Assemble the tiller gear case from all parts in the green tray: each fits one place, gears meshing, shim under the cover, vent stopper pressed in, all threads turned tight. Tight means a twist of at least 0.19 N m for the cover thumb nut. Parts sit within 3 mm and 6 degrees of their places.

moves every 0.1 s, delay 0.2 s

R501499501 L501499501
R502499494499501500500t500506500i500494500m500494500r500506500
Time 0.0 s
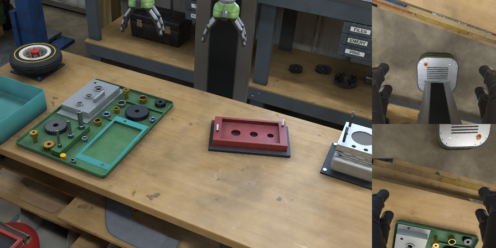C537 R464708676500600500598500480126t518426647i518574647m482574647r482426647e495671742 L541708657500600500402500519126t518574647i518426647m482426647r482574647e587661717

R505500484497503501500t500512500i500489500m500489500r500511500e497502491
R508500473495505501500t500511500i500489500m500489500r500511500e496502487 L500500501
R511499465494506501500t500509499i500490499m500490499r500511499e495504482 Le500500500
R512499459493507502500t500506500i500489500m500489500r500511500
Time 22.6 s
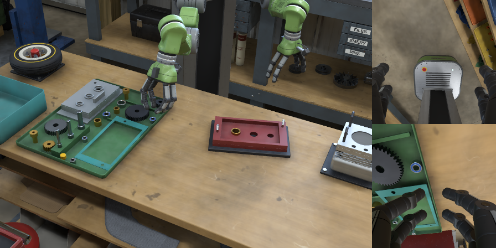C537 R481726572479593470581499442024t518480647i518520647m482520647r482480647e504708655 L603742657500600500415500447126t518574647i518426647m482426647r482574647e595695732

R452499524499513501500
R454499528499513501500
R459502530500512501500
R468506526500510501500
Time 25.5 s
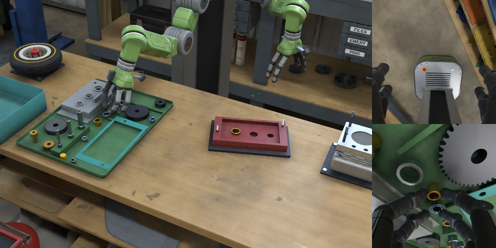C537 R443742592468593479555500417017t518484647i518517647m482515647r482486647e498715666 L603742657500600500415500447126t518574647i518426647m482426647r482574647e595695732

Rt500499499i500499499m500494499r500506499
Rm500494499r500506499
Rt500503499i500494498m500496498r500504498
Rt500506498i500489496m500493496r500507496
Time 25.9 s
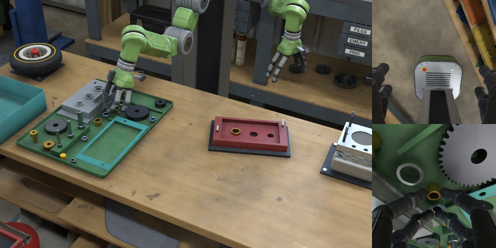C537 R443742592468593479555500417018t518483646i518517647m482508647r482492647e498715666 L603742657500600500415500447126t518574647i518426647m482426647r482574647e595695732

Rt500509497i500487495m500490494r500510494
Ri500488496m500490495r500510495
Ri500489496m500491496r500509496
hold
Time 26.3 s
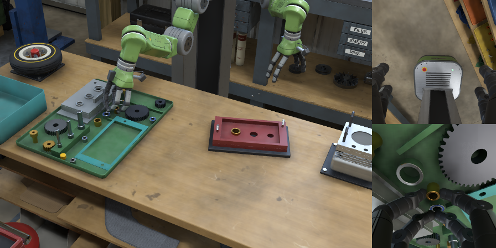C537 R443742592468593479555500417015t518484646i518515646m482506645r482494645e498715666 L603742657500600500415500447126t518574647i518426647m482426647r482574647e595695732

hold
R500497501
R500494501
R500492501
R501490502
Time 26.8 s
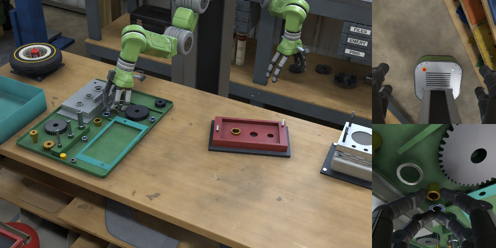C537 R443742592468593479555500417015t518484646i518515646m482506645r482494645e498715666 L603742657500600500415500447126t518574647i518426647m482426647r482574647e595695732

R500488502
R501486501
R501483499
R504481497
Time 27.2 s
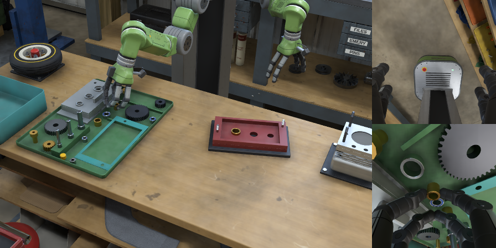C537 R443738592468593479555500417015t518484646i518515646m482506645r482494645e497714665 L603742657500600500415500447126t518574647i518426647m482426647r482574647e595695732

R510481491500501500500
R517483485500502500500
R529488482500503500500
R540494482500503499500
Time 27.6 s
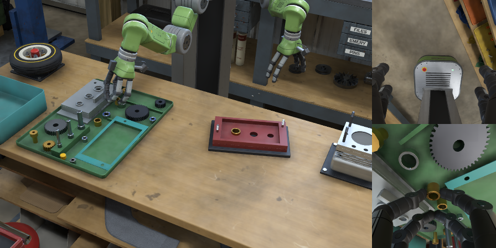C537 R445730589468593479554500416015t518484646i518515646m482506645r482494645e496711662 L603742657500600500415500447126t518574647i518426647m482426647r482574647e595695732

R547497485500504499500
R551498488500504500500
R553499493500504500500
R553499496500504500500
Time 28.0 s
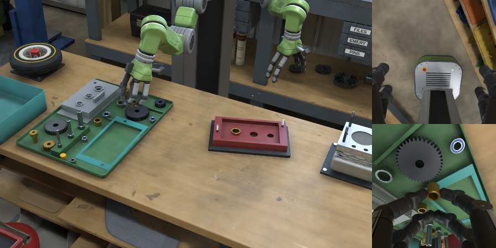C537 R462728581467593481550500413015t518484646i518515646m482506645r482494645e500709657 L603742657500600500415500447126t518574647i518426647m482426647r482574647e595695732

R553499499500505499500
R553500500500505499500
R553500498500504499500
R552499494500504500500e518490493 Le500501500
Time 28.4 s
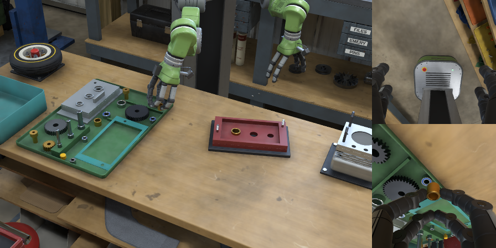C537 R481728579466593483545500411015t518484646i518515646m482506645r482494645e508708656 L603742657500600500415500447126t518574647i518426647m482426647r482574647e595695732

R552499490500504500500
R552499489500504499500i500490497
R552499489500504499500
R551498489499505499500
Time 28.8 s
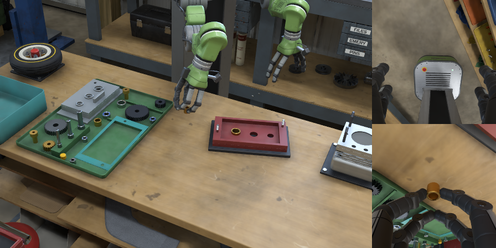C537 R506728575464592486538501408015t518484646i518515646m482506645r482494645e516705653 L603742657500600500415500447126t518574647i518426647m482426647r482574647e595696732

R552499489499505499500
R552499489500504499500
R552498489500504499500
R552498489499504499500
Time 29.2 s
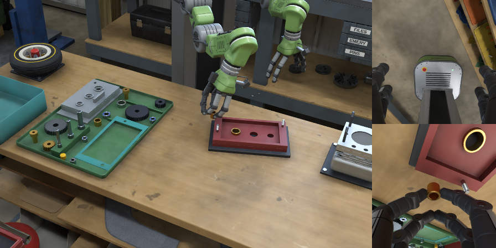C537 R524728569464593488532500405015t518485646i518515647m482506645r482494645e525700645 L603742657500600500415500447126t518574647i518426647m482426647r482574647e595696732

R552499489499504499500
R551499489500504499500
R551498489500504499500
R550499489499504499500
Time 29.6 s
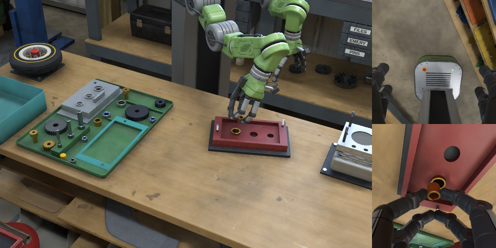C537 R546728564463592491526501403015t518485646i518515647m482506645r482494645e537693636 L603742657500600500415500447126t518574647i518426647m482426647r482574647e595696732

R542504491499503499500
R532509494499502499500
R517511497
R506511499
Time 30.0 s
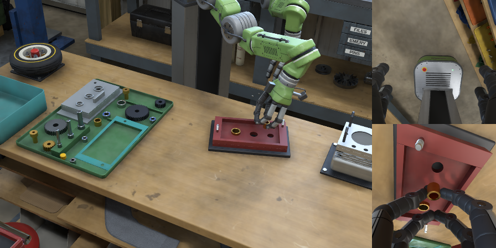C537 R568730558462592494519501402015t518485646i518515647m482506645r482494645e549682627 L603742657500600500415500447126t518574647i518426647m482426647r482574647e595696732

R499508500
hold
hold
R499498501499500499500
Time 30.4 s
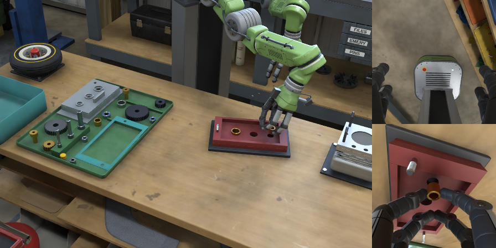C537 R571734557462592493519501402015t518485646i518515647m482506645r482494645e552678626 L603742657500600500415500447126t518574647i518426647m482426647r482574647e595696732

hold
hold
hold
hold
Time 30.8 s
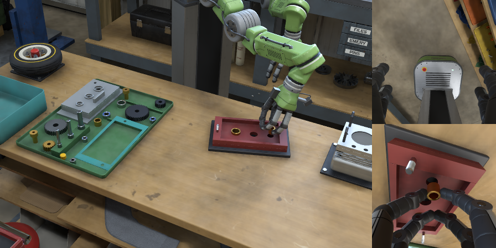C537 R571734557463593492519500402015t518485646i518515647m482506645r482494645e551679627 L603742657500600500416500447126t518574647i518426647m482426647r482574647e595696732

hold
R498499502
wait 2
R500499501500500500500
hold
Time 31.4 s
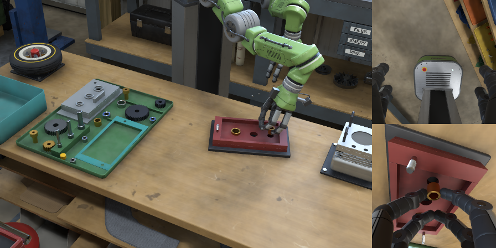C537 R570734557463593493519500402015t518485646i518515647m482506645r482494645e551680627 L603742657500600500415500447126t518574647i518426647m482426647r482574647e595696732

R500500502499500503500
R501504504497500507500
R501506504497500508500
R501505503
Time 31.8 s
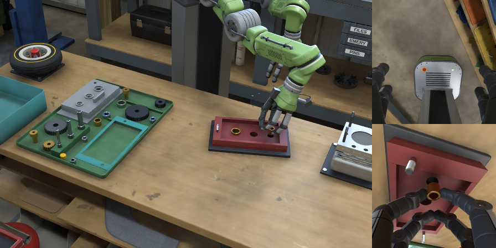C537 R570734557462592492519500402015t518485646i518515647m482506645r482494645e552679627 L603742657500600500415500447126t518574647i518426647m482426647r482574647e595696732

R500503502499500501500
R501501502
R502500502
R503499502
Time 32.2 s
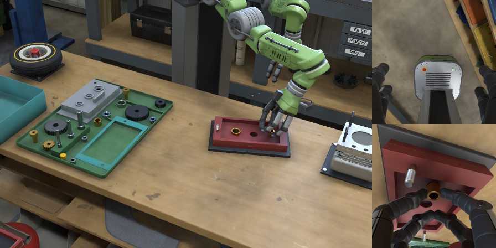C537 R571737558455589490519499402015t518485646i518515647m482506645r482494645e554677627 L603742657500600500415500447126t518574647i518426647m482426647r482574647e595696732

R501500502500500498500
R498500501501500495500
R495501501502499493500
R495501501501500493500
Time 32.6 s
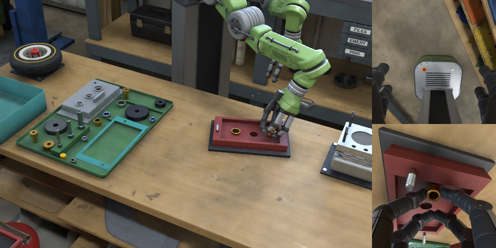C537 R572737558457590490519498402015t518485646i518515647m482506645r482494645e555677627 L603742657500600500415500447126t518574647i518426647m482426647r482574647e595696732

R496502501501500495500
hold
R499500501
hold
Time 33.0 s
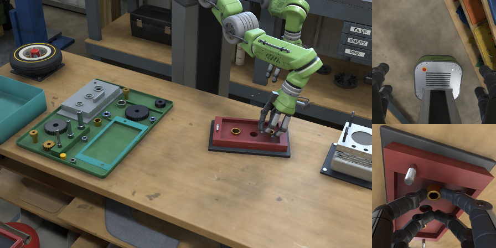C537 R571738558465593491519498402015t518485646i518515647m482506645r482494645e551682628 L603742657500600500416500447126t518574647i518426647m482426647r482574647e595696732

hold
Rt500506497i500492497m500493497r500507497
Rt500502499i500497499m500498499r500502499
Rt500499500i500501500m500501500r500499500
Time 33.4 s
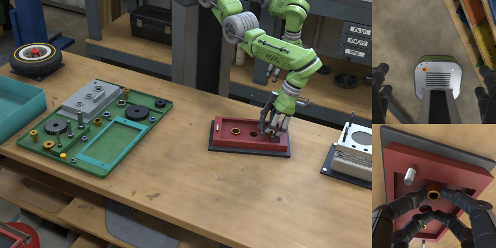C537 R571738558465593492519498402015t518485646i518515647m482506645r482494645e551682628 L603742657500600500416500447126t518574647i518426647m482426647r482574647e595696732

Rt500499500m500501500r500499500
Rt500498500i500502500m500502500r500498500
Rt500498500i500503500m500502500r500498500
Rt500496500i500505500m500506500r500494500
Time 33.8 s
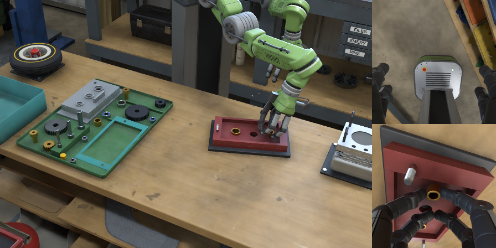C537 R571738558465593492519498402018t518483646i518516647m482508646r482493646e551682628 L603742657500600500415500447126t518574647i518426647m482426647r482574647e595696732

Rt500495500i500505500m500510500r500490500
Ri500505500m500510501r500490501
Rt500497501i500502500
Rt500500501i500499500r500496501
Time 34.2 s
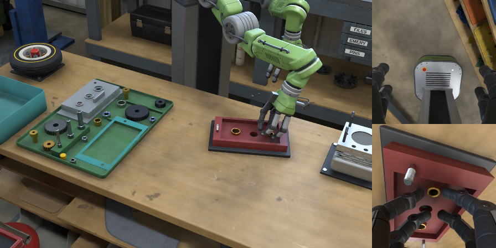C537 R571738558465593492519498402025t518479646i518520647m482513645r482488646e551682628 L603742657500600500415500447126t518574647i518426647m482426647r482574647e595696732

Rt500501500i500496499m500498499r500502499
Rt500505498i500491497m500492497r500508497
Rt500508497i500488496m500489496r500511496
hold
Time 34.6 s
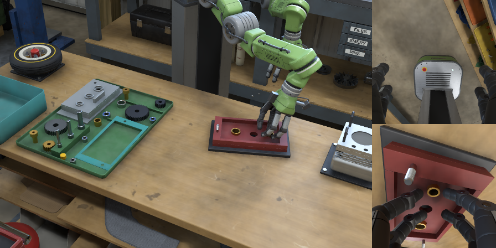C537 R571738558465593492519498402027t518478647i518521646m482519646r482481646e551682628 L603742657500600500415500447126t518574647i518426647m482426647r482574647e595696732

Rt500498502i500505503m500507503r500493503
R499498502i500508503
R499491502t500496502i500509503
R499483502t500499501i500504501
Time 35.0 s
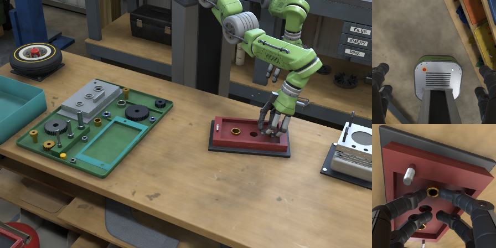C537 R571738557465593492519498402015t518483645i518514645m482510643r482490644e551682628 L603742657500600500415500447126t518574647i518426647m482426647r482574647e595696732

R495476502i500500499r500498500
R488474502m500502500r500498500
R473477504500499501500i500499500
R460482505500498502500
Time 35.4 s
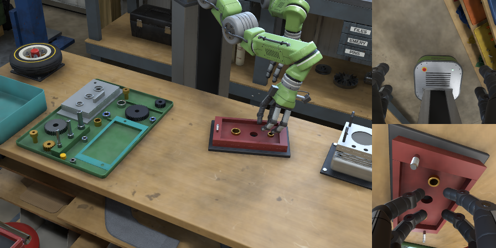C537 R569731558465593491519498402025t518480647i518521647m482519647r482481647e550682628 L603742657500600500415500447126t518574647i518426647m482426647r482574647e595696732

R451490506500497502500
R447496506500497503500
R445499507501498503500
R444499507501498503500
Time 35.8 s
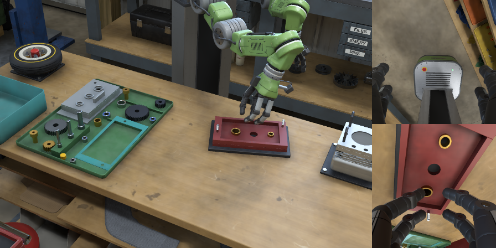C537 R553725560464593489523497403025t518480647i518521647m482521647r482479647e542689631 L603742657500600500415500447126t518574647i518426647m482426647r482574647e595696732

R445499506500498503500
R445500506500497503500
R445500506500497503500
R445500507500498502500
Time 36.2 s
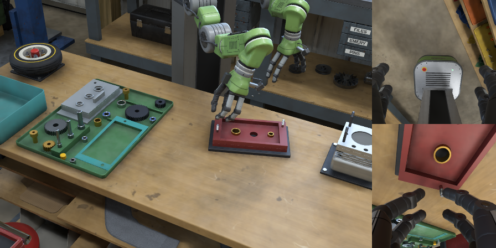C537 R531725563462592488526498404025t518480647i518521647m482521647r482479647e531696637 L603742657500600500416500447126t518574647i518426647m482426647r482574647e595696732

R446499506500498502500
R446499506500497503500
R447499506500497503500
R447499507500497502500
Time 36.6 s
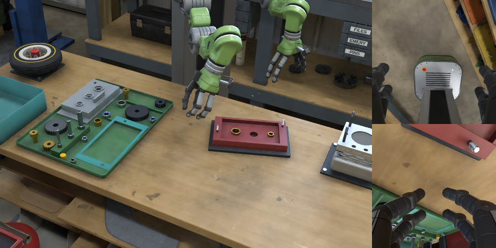C537 R508725566460591486531499405025t518480647i518521647m482521647r482479647e521701642 L603742657500600500415500447126t518574647i518426647m482426647r482574647e595696732

R446499506499498502500
R446499506499498502500
R447499506500497503500
R447498506500497503500
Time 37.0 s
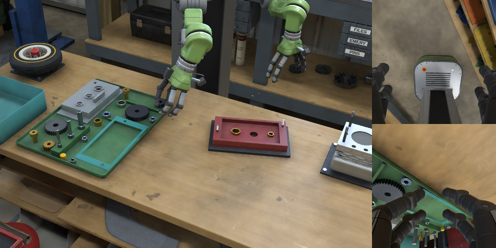C537 R485725569459590484534499406025t518480647i518521647m482521647r482479647e512705646 L603742657500600500415500447126t518574647i518426647m482426647r482574647e595696732

R447499506499497502500
R447499506499497502500
R447499506499497502500
R447498506499498502500
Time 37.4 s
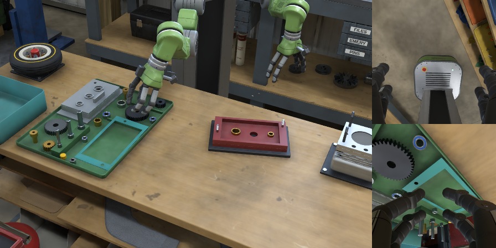C537 R463725571457589482539500408025t518480647i518521647m482521647r482479647e504707648 L603742657500600500415500447126t518574647i518426647m482426647r482574647e595696732

R447498506499498502500
R448500506499497502500
R456504505499497502500
R468508504
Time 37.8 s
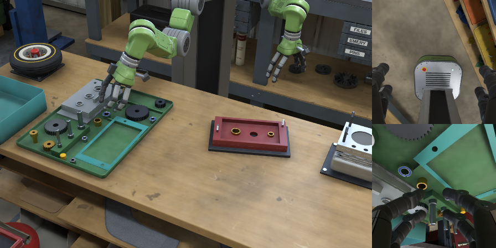C537 R441725574456588480542500409025t518480647i518520647m482521647r482479647e495707649 L603742657500600500415500447126t518574647i518426647m482426647r482574647e595696732

R483511503
R494511502499500501500
R500507502
hold
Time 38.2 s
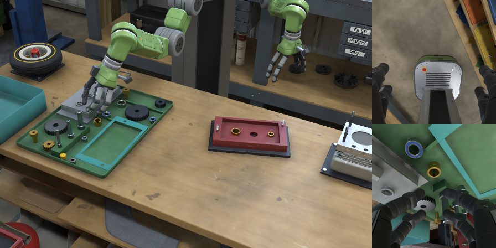C537 R429729575456587479544500410025t518480647i518520647m482521647r482479647e490707650 L603742657500600500415500447126t518574647i518426647m482426647r482574647e595696732

R501499501
hold
hold
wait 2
R501498500
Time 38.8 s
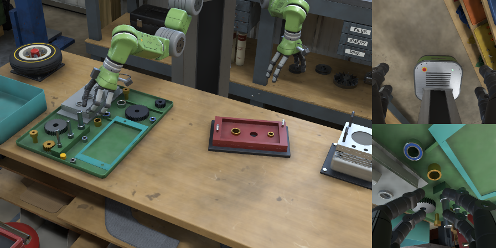C537 R429730575455587478544500410025t518480647i518520647m482521647r482479647e490708651 L603742657500600500415500447126t518574647i518426647m482426647r482574647e595696732

hold
R501499501
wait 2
R500506501
R500513501
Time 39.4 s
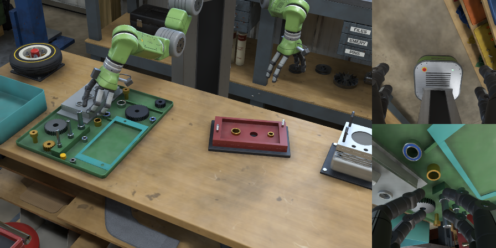C537 R429730575455587478544500410025t518480647i518520647m482521647r482479647e490708651 L603742657500600500415500447126t518574647i518426647m482426647r482574647e595696732

R500517501
R501516501
R501514502
R501512502
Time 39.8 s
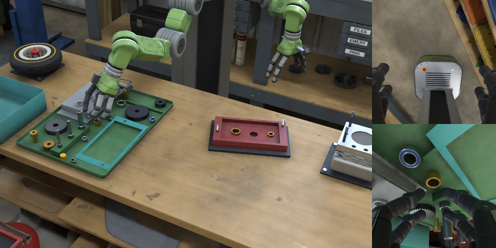C537 R429736575455587478544500410025t518480647i518520647m482521647r482479647e491709652 L603742657500600500415500447126t518574647i518426647m482426647r482574647e595696732

R500508502500499500500
R500505501
hold
hold
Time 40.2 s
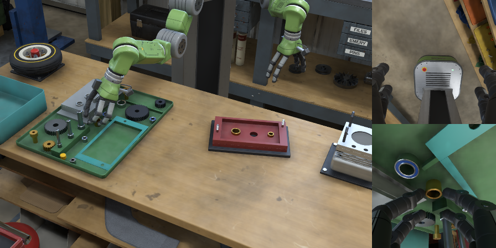C537 R429740575455587478544500410025t518480647i518520647m482521647r482479647e492711653 L603742657500600500415500447126t518574647i518426647m482426647r482574647e595696732

hold
Rt500507500i500494500m500494500r500506500
hold
Rt500502500i500499500r500506500
Rt500500499i500499499m500494500r500506500
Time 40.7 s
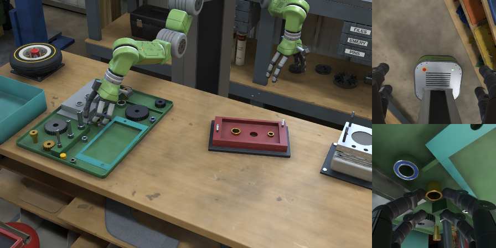C537 R429741575455587478544500410023t518481647i518520647m482520647r482480647e492711653 L603742657500600500415500447126t518574647i518426647m482426647r482574647e595696732

Rm500494500r500506500
Rm500494500r500506500
Rm500494499r500506499
Rm500494499r500506499
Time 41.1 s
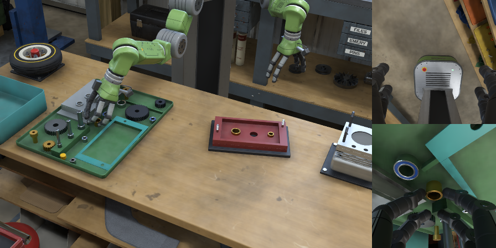C537 R429741575455587478544500410023t518481648i518520647m482513647r482488647e492711653 L603742657500600500415500447126t518574647i518426647m482426647r482574647e595696732

Rt500503499i500497499m500498499r500502499
Rt500507497i500491497m500495497r500505497
Rt500510496i500486495m500490495r500510495
Rt500511496i500484494m500488494r500512494
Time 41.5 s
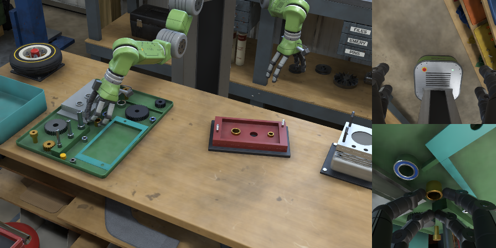C537 R429741575455587478544500410022t518481647i518520647m482507646r482493646e492711653 L603742657500600500415500447126t518574647i518426647m482426647r482574647e595696732

Rm500489495
hold
hold
R500497501
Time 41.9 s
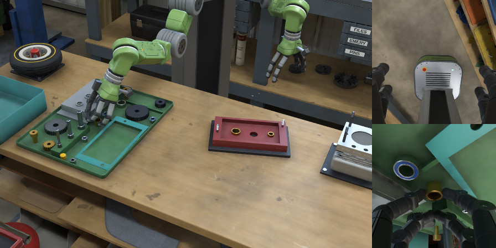C537 R429741575455587478544500410020t518483647i518519647m482506645r482494645e492711653 L603742657500600500415500447126t518574647i518426647m482426647r482574647e595696732

R500494501
R500491501
R500489502
R500487502
R501485501
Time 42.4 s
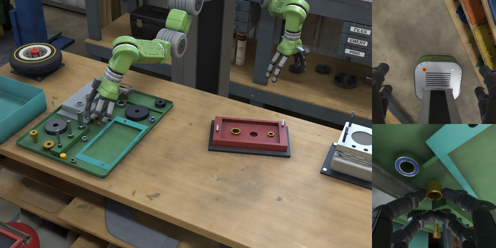C537 R429739575455587478544500410020t518483647i518519646m482506645r482494645e491710653 L603742657500600500415500447126t518574647i518426647m482426647r482574647e595696732

R502482501
R504479501
R512477500
R523478499
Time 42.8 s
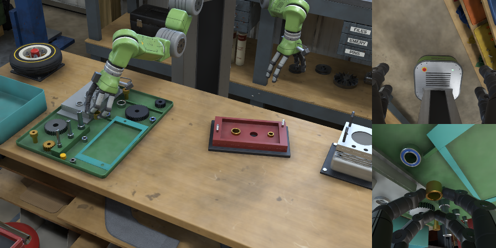C537 R430733575455587478544500410020t518483647i518519646m482506645r482494645e491709652 L603742657500600500415500447126t518574647i518426647m482426647r482574647e595696732

R537484498
R547490496
R554495496
R557498496
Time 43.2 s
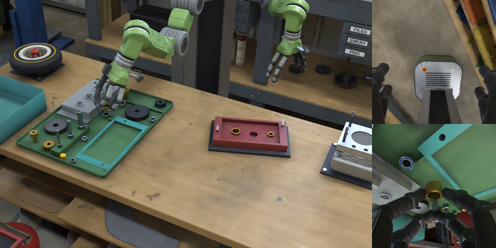C537 R441725573455587478545500410020t518483647i518519646m482506645r482494645e494708650 L603742657500600500415500447126t518574647i518426647m482426647r482574647e595696732

R557500496
R557500495
R557500496
R557499496
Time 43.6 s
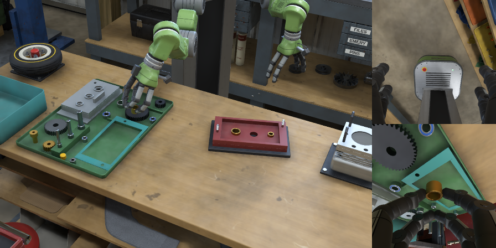C537 R464725570455586478544500410020t518483647i518519646m482506645r482494645e503709650 L603742657500600500415500447126t518574647i518426647m482426647r482574647e595696732

R557499496
R557499495
R557499496
R557499496
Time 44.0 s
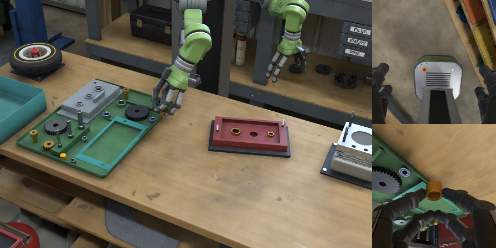C537 R488725567455586478544500410020t518483647i518519646m482506645r482494645e512708649 L603742657500600500415500447126t518574647i518426647m482426647r482574647e595696732

R557499496
R557499496
R557499496
R557499496
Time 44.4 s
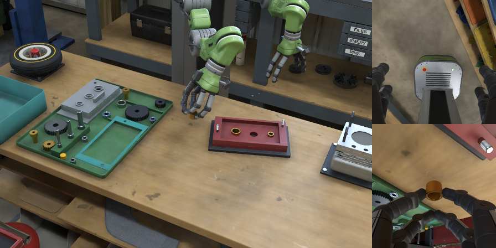C537 R512725564455586478544500410020t518483647i518519646m482506645r482494645e521705646 L603742657500600500415500447126t518574647i518426647m482426647r482574647e595696732

R557499496
R556499496
R556500496
R554502496
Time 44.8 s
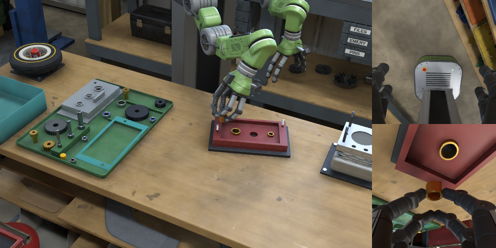C537 R532725562454586478544501410020t518483647i518519646m482506645r482494645e532700641 L603742657500600500415500447126t518574647i518426647m482426647r482574647e595696732

R544509497
R530516499
R514518500
R503515501
